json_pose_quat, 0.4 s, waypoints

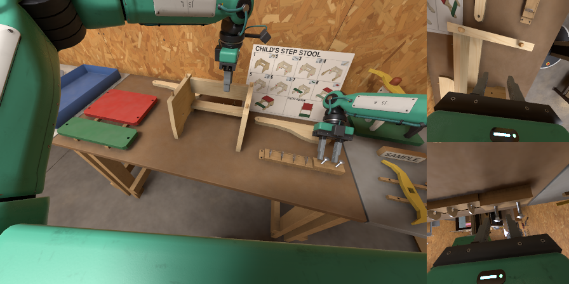R 468 -388 64, -80 17 -57, -20 -98 0, 37. L 630 -16 247, 0 1 -100, -99 15 0, 44. Base. Camera 132 3 537, 63 4 -77, 6 -100 0
{"right": {"position": [0.468, -0.388, 0.064], "rotation": [0.048, -0.883, 0.088, 0.459], "gripper": 0.037}, "left": {"position": [0.630, -0.016, 0.247], "rotation": [0.001, -0.650, 0.760, 0.003], "gripper": 0.044}, "base": [0.000, 0.000, 0.000]}

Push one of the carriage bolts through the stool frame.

{"right": {"position": [0.471, -0.389, 0.062], "rotation": [0.048, -0.881, 0.089, 0.462]}, "left": {"rotation": [0.002, -0.656, 0.755, 0.004]}}
